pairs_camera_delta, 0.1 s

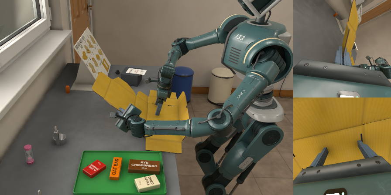R 57 54 1498, -22 86 46, 3 -47 88, 94. L -115 61 1287, -41 -26 88, 58 -81 3, 2. Base. Camera 761, 4 -88 -46

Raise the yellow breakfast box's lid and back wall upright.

R: position x=+2 y=+8 z=+5 rotation rx=+1.2 ry=+0.1 rz=-0.1 grip=+1 | L: position x=+22 y=-16 z=-12 rotation rx=+1.9 ry=-3.1 rz=+11.4 grip=-2 | base forward=+0 left=+0 turn_left=+0.0
